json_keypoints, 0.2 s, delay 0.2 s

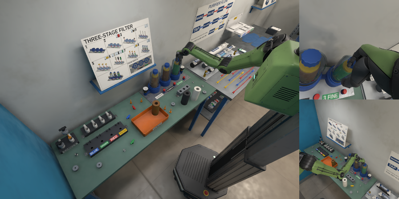R 578 -455 218, 1 -1 -100, 63 -78 1, 26, tips 15 13 124, 18 65 124, 7 44 74, -10 40 66. Base. Camera 324 648 1010, 27 -58 -77, -89 -45 3
{"arm": {"points": [577.1, -454.3, 337.6, 563.4, -436.9, 217.4, 592.3, -473.0, 217.7], "thumb": [15.0, 13.3, 124.0], "index": [17.7, 65.5, 123.6], "middle": [6.6, 43.8, 74.2], "ring": [-10.0, 40.2, 65.8]}, "base": [0.0, 0.0, 0.000]}

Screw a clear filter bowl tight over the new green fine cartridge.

{"arm": {"points": [607.8, -471.9, 334.0, 589.3, -450.6, 214.0, 626.4, -493.9, 214.1], "thumb": [15.0, 13.2, 123.9], "index": [18.4, 87.4, 125.2], "middle": [6.5, 43.8, 74.3], "ring": [-10.0, 40.2, 65.9]}, "base": [0.3, 0.0, -0.001]}
